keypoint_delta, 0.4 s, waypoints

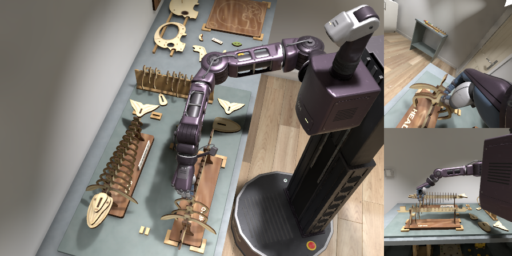R -2 1087 516, 14 98 -14, -33 -9 -94, 0, tips 13 34 104, 14 46 106, 5 38 52, -8 36 47, -18 35 43. Base. Camera 1289, 0 81 58, 100 0 0

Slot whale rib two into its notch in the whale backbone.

R500511501t503510496i501489496m500500500r500500500l500500500 B500500500
